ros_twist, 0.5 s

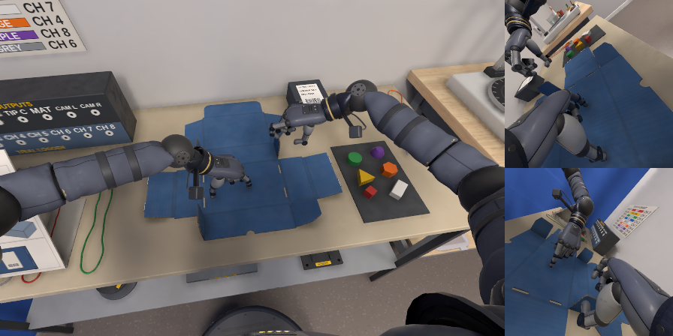R 571 -174 101, 7 33 -94, 18 93 34, 29, tips 16 16 107, 16 77 108, 6 44 74, -10 40 66, -21 39 59. L 488 -11 15, 1 -1 -100, -16 99 -1, 63, tips 15 8 123, 15 -96 125, 6 -44 74, -10 -40 65, -22 -39 59. Camera 121 -12 616, 58 -9 -81, -15 -99 0

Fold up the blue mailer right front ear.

right_twist: {linear: {x: -0.203, y: -0.071, z: -0.033}, angular: {x: -0.05, y: 0.02, z: -0.01}}
right_gripper: {position: 0.029}
right_thumb: {thumb_x: 0.000, thumb_y: 0.000, thumb_z: 0.000}
right_index: {index_x: 0.000, index_y: 0.000, index_z: 0.000}
right_middle: {middle_x: 0.000, middle_y: 0.000, middle_z: 0.000}
right_ring: {ring_x: 0.000, ring_y: 0.000, ring_z: 0.000}
right_little: {little_x: 0.000, little_y: 0.000, little_z: 0.000}
left_twist: {linear: {x: 0.001, y: -0.001, z: 0.001}, angular: {x: 0.00, y: 0.01, z: 0.00}}
left_gripper: {position: 0.046}
left_thumb: {thumb_x: 0.000, thumb_y: -0.012, thumb_z: 0.001}
left_index: {index_x: 0.002, index_y: 0.002, index_z: 0.000}
left_middle: {middle_x: 0.000, middle_y: 0.000, middle_z: 0.000}
left_ring: {ring_x: 0.000, ring_y: 0.000, ring_z: 0.000}
left_little: {little_x: 0.000, little_y: 0.000, little_z: 0.000}
